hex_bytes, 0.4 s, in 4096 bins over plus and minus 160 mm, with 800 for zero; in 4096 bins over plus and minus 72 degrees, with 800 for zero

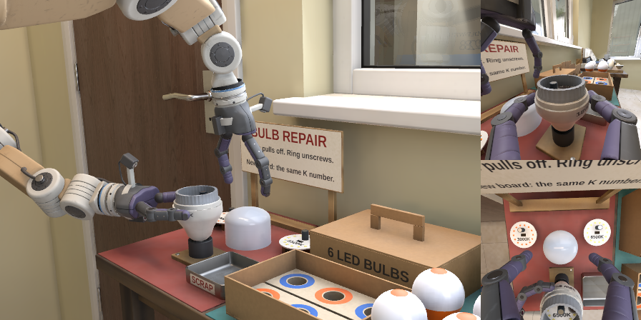R -1 246 963, 14 98 12, 59 1 -80, 92, tips 0 -55 146, 0 54 147. L -88 268 899, 92 0 -39, -39 0 -92, 76, tips 0 48 146, 0 -44 146. Base. Camera 361, -1 21 98, 100 4 0

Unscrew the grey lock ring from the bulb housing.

62B8116207B277FC0544D8008008008008008008017FA7F980080080083F800800800800800800800800800
